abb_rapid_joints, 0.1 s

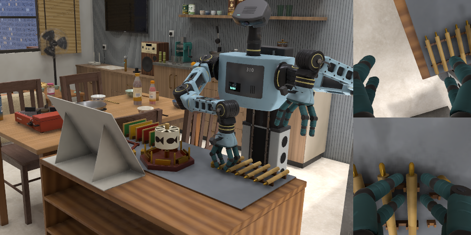R joints 66 -9 -80 71 63 -94 168, 410 129 30, 1 0 -100, -1 -100 0, 24, tips 19 -20 131, 19 20 131, -19 20 131, -19 -20 131. L joints 83 88 -62 112 97 -99 94, 413 400 238, 16 -7 -98, -36 -93 1, 107, tips 19 61 131, 19 -61 131, -19 -61 131, -19 61 131. Torso joints 695. Base. Camera 1582 962 590, -71 -66 -25, -68 73 2
T_ROB_R: MoveAbsJ [66.3,-9.5,-80.4,71.0,62.9,-94.5,167.9], vmax, fine, tool0;
T_ROB_R: g_MoveTo 24.0;
T_ROB_R: Set_thumb [18.6,-20.0,131.2];
T_ROB_R: Set_index [18.6,20.2,131.2];
T_ROB_R: Set_middle [-18.6,20.0,131.1];
T_ROB_R: Set_ring [-18.6,-19.6,131.1];
T_ROB_L: MoveAbsJ [82.7,88.2,-61.7,112.3,97.4,-99.4,94.4], vmax, fine, tool0;
T_ROB_L: g_MoveTo 106.6;
T_ROB_L: Set_thumb [18.7,61.5,131.2];
T_ROB_L: Set_index [18.6,-61.4,131.0];
T_ROB_L: Set_middle [-18.6,-61.5,131.1];
T_ROB_L: Set_ring [-18.6,60.9,131.3];
Set_torso [694.9];
Set_base [0.0,0.0,0.0];

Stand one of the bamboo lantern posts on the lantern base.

T_ROB_R: MoveAbsJ [66.2,-9.4,-80.4,71.2,62.9,-94.5,168.1], vmax, fine, tool0;
T_ROB_R: g_MoveTo 14.9;
T_ROB_R: Set_thumb [18.6,-15.0,131.2];
T_ROB_R: Set_index [18.6,15.2,131.2];
T_ROB_R: Set_middle [-18.6,15.0,131.1];
T_ROB_R: Set_ring [-18.6,-14.6,131.1];
T_ROB_L: g_MoveTo 106.5;
T_ROB_L: Set_thumb [18.7,62.2,131.0];
T_ROB_L: Set_index [18.6,-61.1,131.1];
T_ROB_L: Set_middle [-18.6,-61.2,131.2];
T_ROB_L: Set_ring [-18.6,61.7,131.2];
Set_base [-0.2,-0.1,0.0];
